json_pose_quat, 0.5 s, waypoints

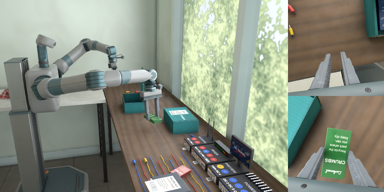R 719 -409 82, 5 -13 -99, -94 -33 0, 57. L 569 256 155, 13 0 -99, -5 -100 -1, 24. Base. Camera 388 -1771 655, 19 94 -30, 98 -20 -1
{"right": {"position": [0.719, -0.409, 0.082], "rotation": [0.039, 0.814, -0.576, 0.056], "gripper": 0.057}, "left": {"position": [0.569, 0.256, 0.155], "rotation": [0.001, -0.997, 0.025, -0.067], "gripper": 0.024}, "base": [0.000, 0.000, 0.000]}

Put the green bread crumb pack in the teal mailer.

{"right": {"position": [0.646, -0.286, 0.141], "rotation": [0.021, 0.944, -0.323, 0.066], "gripper": 0.054}, "left": {"position": [0.568, 0.256, 0.155], "rotation": [0.001, -0.997, 0.024, -0.067]}}
